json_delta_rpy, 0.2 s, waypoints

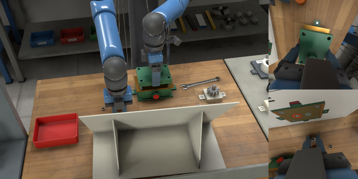R 639 -117 17, 0 0 -100, 11 -99 0, 22. L 504 15 89, -1 0 -100, -99 -11 1, 88. Base. Camera 1353 -45 839, -72 -1 -70, 2 100 -4

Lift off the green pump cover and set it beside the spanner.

{"right": {"position": {"x": -3.5, "y": 2.4, "z": 17.6}, "rotation": {"roll": 0.0, "pitch": 0.0, "yaw": 2.0}, "grip": 0.43}, "left": {"position": {"x": 0.3, "y": 0.0, "z": 37.6}, "rotation": {"roll": 0.0, "pitch": -0.2, "yaw": 0.0}, "grip": 0.83}, "base": {"forward": -0.1, "left": 0.1, "turn_left": 0.0}}
